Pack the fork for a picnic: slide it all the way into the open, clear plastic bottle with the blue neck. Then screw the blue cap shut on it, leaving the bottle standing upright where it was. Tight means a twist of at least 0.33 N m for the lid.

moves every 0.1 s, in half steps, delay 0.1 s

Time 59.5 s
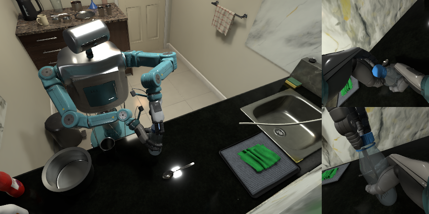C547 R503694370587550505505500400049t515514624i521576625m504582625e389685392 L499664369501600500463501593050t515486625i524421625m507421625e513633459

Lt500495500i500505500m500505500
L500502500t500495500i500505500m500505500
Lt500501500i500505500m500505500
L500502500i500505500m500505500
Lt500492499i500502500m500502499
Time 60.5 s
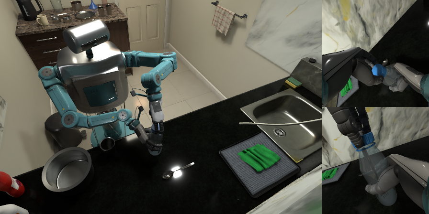C547 R503694370586550505505500400049t515514624i520576625m504582625e389685392 L499664369501600500465500594035t515479624i524429625m506429625e513633459

L500500500500544500500
L499500498500558500500
L499500498501566502500
R500500500500500500500 L500500500501566502500e499516493
L500500500500566500500
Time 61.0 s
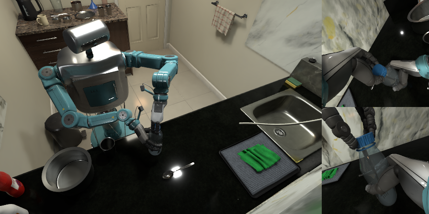C547 R503694370587550505505500400049t515514624i520576625m504581625e389685392 L498664369500600500505500600034t516480624i524429625m506430625e516638460

L500500500499564498500
L497502500500554500500
L498500501500538500500
L500500500500520500500
L500500500500508500500
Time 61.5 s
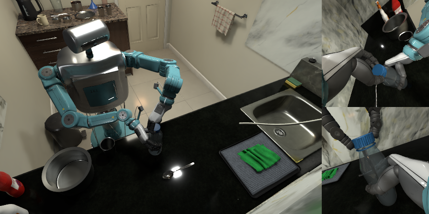C547 R503694370587550505505500400049t515514624i520576625m504581625e389685392 L498664369500600499554501584034t516479624i524429625m506430625e513641455

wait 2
L500498500t501475493i499512497m500511496
Lt500491499i500504499m500504499
Lt500501500i500499500m500499500
L500500500500496500500t500501500m500499500
L500500500500484500500t500501500i499498500m500498500
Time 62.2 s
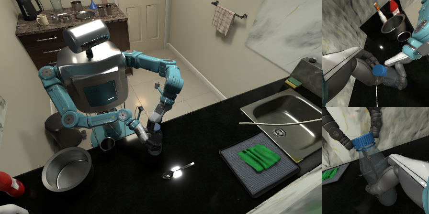C547 R503694370587550504505500400049t515514624i520576625m504581625e389685392 L498664369499600499555501583038t516482625i524428625m506429625e512641454

L501500502502466499500t500501500i500498500m500498500
L501500502502444499500t500504500i500494500m500494500e518484532
L500502500500428500500t500506499i500493500m500493500
L500500500500420500500t500504500i500495500
L500500500500420500500t500501500
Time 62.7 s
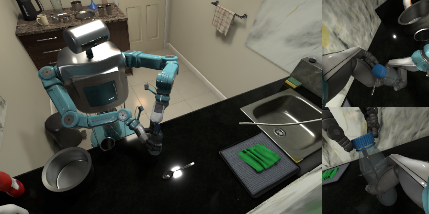C547 R503694370587550505505500400049t515514624i520576625m504581625e389685392 L498664369500600500513500599050t515487624i524421625m506422625e515638459

L500500500500418500500t500499500
L500500500500418500500e476466483
L499500498500418500500
L500500500500422500500
L502500499500436500500
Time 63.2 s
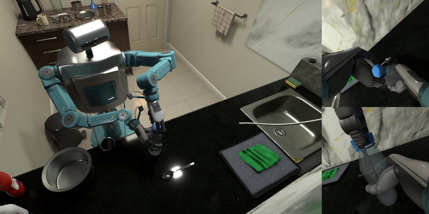C547 R503694370587550505505500400049t515514624i520576625m504581625e389685392 L498664369500600501443500582051t515487624i524420625m506420625e511630457

L502500499500452500500
L500500500500474500500
hold
L500500500
hold
Lt500497500i500503500m500503500
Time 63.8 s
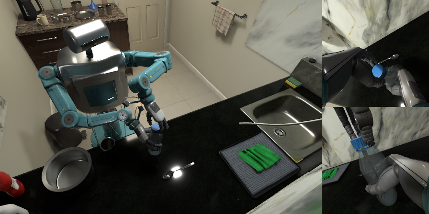C547 R503694370587550505505500400049t515514624i520576625m504581625e389685392 L499664369500600501422500562051t515487624i524420625m506420625e506628452

Lt500495500i500505500m500505500
L500498500t500495500i500505500m500505500
L500500500t500496500i500505500m500505500
Lt500496500i500505500m500505500
L500502500t500496500i500505500m500505500
Lt500496499i500502499m500502499
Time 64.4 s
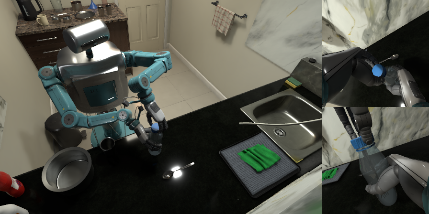C547 R503694370587550505505500400049t515514624i520576625m504581625e389685392 L499664369500600501422500562039t515482624i524427626m506427625e505628452

Lt501483496i499508498m500507497
Lt502471492i498513497m500512495
Lt503468490i498515496m500515495
L500500500500502500500i498517496m499516495
L500500500500514500500e508498509
L500500500500530500500
L500500500500550500500t503469490
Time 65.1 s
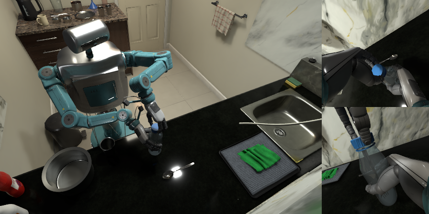C547 R503694370587550505505500400049t515514624i520576625m504581625e389685392 L498664369501600501426500568035t516479624i524429625m505429625e506628453

L502500499500564500500
L500500500500570500500e532520533
L500500500498568501500
L500500500498556501500
L502500499500542500500
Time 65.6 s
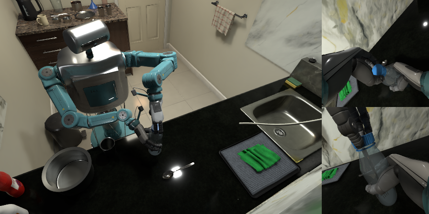C547 R503694370587550504505500400049t515514624i520576625m504581625e389685392 L498664369501600500474500597034t517479624i524429625m505430625e514633460

L499500498500524500500t499469490m501514495
hold
hold
L500500500500508500500t496469490
L500500500500518500500
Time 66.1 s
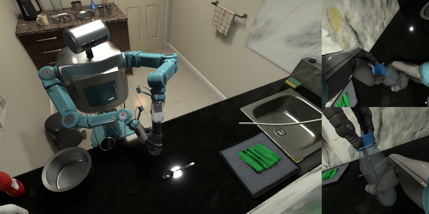C547 R503694369587550504505500400049t515514624i520576625m504581625e389685392 L498664369501600500489500599034t519479624i524429625m506430625e515635461

L500500500500528500500
L498500501500534500500
L497500500500538500500
L499500498500540500500t494469490m500513495
L498502501500542500500e497508493
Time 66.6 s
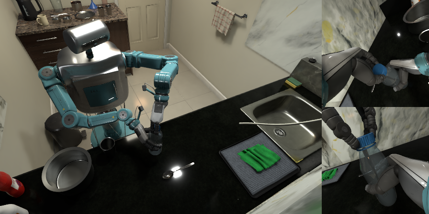C547 R503694369587550503504500400049t516514624i520576625m504581625e389685392 L498664369501600499515500599034t521479624i524429625m506431625e516638460

L498500501500540500500
Ri501484497m500490497 L498500501500534500500t491469490
L497502500499526498500
Lt488469489
R501500502 L500500500500508500500
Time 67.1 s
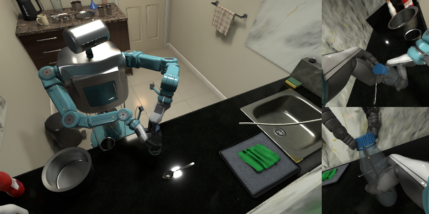C547 R503694369587550503503500400048t517514624i521575624m504580624e389685392 L498664369501600499541501591033t522479624i523428625m505431625e514640457

L500500500t487469489
hold
Rt499519497i500489499m500493499 L498500501500502500500t495477494i499513497m501509497
R501498502t500507500i500496500m500498500 L500500500500496500500t496492499i500504499m500503499
Rt500499500i500501500m500501500e497486490 L500500500500490500500t500501500i500499500m500499500
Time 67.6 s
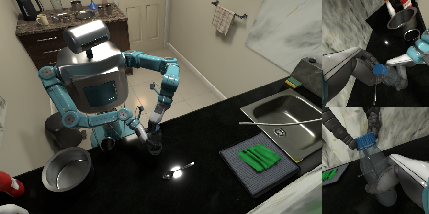C547 R503694369587550503503500400048t517514624i521575624m504580624e389685392 L498664369501600499541501591034t522479624i523428625m505431625e514640457

Rt500499500m500501500 L500500500500492500500t499501500i500499500
R499500498t500499500i500501500m500501500e497484490 Lt499501500i500498500m500498500
Rt500499500i500501500m500502500 Lt499501500i500498500m500498500
Rt500496500i500507500m500506500 Lt498504500i500495500m500494500
Rt499490500i500515500m500512500 Lt495510500i500490500m501486500
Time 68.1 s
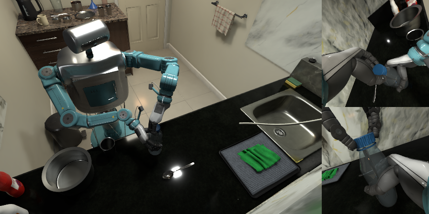C547 R503694370587550504505500400056t516510624i521579624m504583625e388682390 L498664369501600499536500593040t522482624i523425625m505428625e515639458

Rt499483500i501522500m500515500 L500498500t494513500i500488500m501486500
Rt499483500i500515501m500517501 L498492501t495508500
Rt500487499i500512499m500512500 L498482504
Ri500505499 L499468508
L495458517
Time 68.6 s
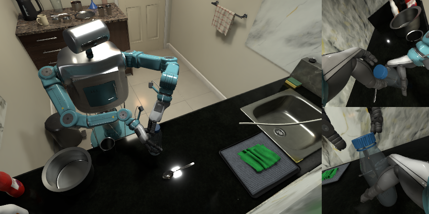C547 R503694370587550505505500400096t515489623i521605625m504605625e388682390 L498662369501600499537500593066t516494624i523413626m506413625e514639458

Rt500499500 L488456533
L483458552e519478539
L480460565e521478545
R498500501t500501500 L479462566e519480546
R490500500 L481472553e515490534
